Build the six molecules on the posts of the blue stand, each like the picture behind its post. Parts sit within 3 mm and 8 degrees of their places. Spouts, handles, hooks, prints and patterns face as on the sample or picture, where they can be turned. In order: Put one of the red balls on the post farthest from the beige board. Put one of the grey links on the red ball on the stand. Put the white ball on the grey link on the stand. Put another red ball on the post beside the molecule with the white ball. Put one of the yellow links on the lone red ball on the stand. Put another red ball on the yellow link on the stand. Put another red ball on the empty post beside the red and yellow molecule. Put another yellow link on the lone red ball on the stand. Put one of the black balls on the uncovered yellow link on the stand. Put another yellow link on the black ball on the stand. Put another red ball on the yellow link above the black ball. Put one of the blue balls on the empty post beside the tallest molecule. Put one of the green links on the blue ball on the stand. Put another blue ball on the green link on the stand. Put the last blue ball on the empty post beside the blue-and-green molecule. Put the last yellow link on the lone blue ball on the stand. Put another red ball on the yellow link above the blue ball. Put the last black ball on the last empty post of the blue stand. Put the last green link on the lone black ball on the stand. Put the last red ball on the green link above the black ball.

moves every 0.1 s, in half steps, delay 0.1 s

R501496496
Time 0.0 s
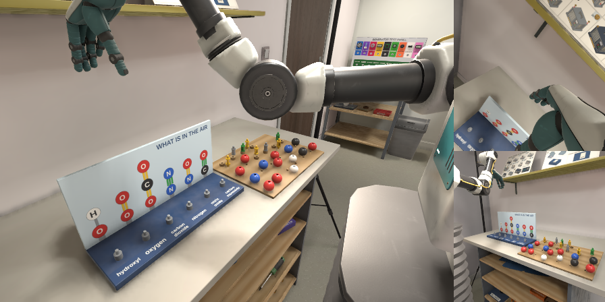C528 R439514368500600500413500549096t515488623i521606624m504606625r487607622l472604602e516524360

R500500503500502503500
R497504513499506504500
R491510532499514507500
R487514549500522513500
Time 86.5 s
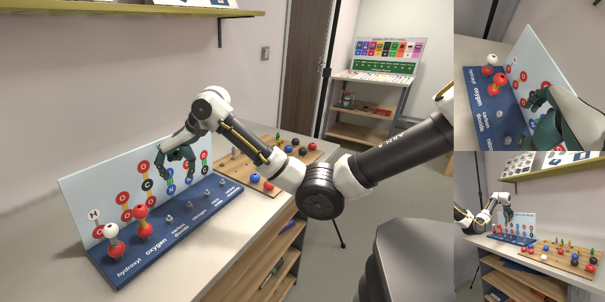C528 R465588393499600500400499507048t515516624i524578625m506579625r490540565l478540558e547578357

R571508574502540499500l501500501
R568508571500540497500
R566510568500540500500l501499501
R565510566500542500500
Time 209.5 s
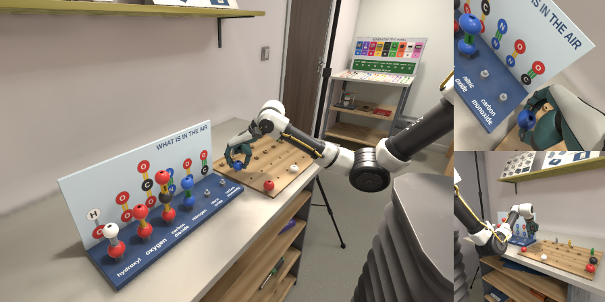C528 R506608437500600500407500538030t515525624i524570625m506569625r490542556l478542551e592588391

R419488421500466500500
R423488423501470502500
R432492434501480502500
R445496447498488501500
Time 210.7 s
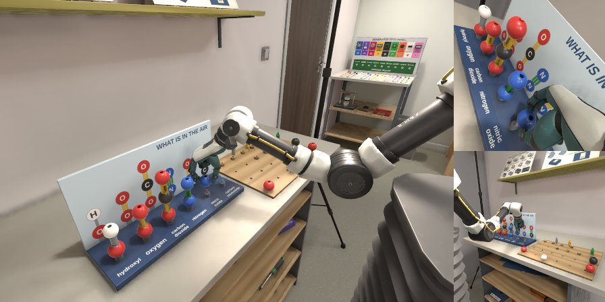C528 R479607412500600500400500506029t515525624i524570625m506569625r490542556l478542551e570580376

R506514495
R506520495
R502520496
R500516497
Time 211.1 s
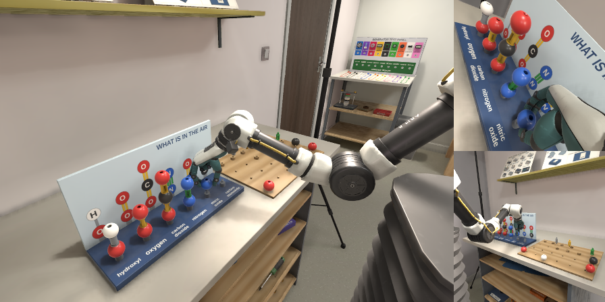C528 R480610411500600500400500506029t515525624i524570625m506569625r490542556l478542551e571581376

R500512497
R502510499
R502510499
R503512497
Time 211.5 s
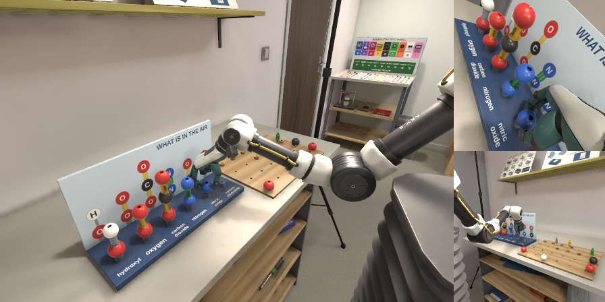C528 R479613411500600500400500506029t515525624i524570625m506569625r490542556l478542551e572581375

R502508496
R502504496
hold
hold
Rt501515496i499492498m500493498
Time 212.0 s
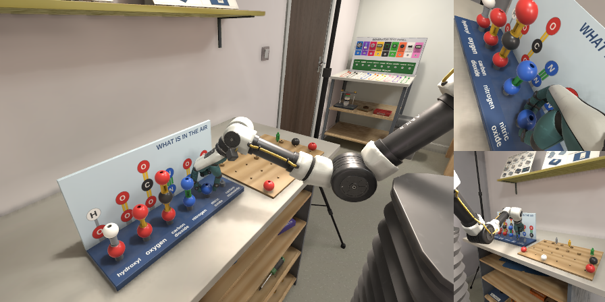C528 R479615412500600500400500506029t514525624i524570625m506569625r490542556l478542551e572582375

R502498499t501500500i500500501m500499500
Rt500498500i500502500m500502500
R503494497t500496500i500504500m500504500
R502484496i500504500m500504500
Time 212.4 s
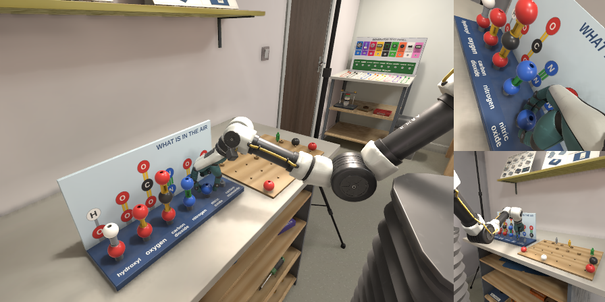C528 R479615412500600500400500506033t515523624i524572626m506570625r490542556l478542551e572582375

R503472497t500497500i500503500
R504460502i500500499
R510458509500502500500t500498500i500499500r500500503l501498503
R525458526500504500500r500499503l500499503
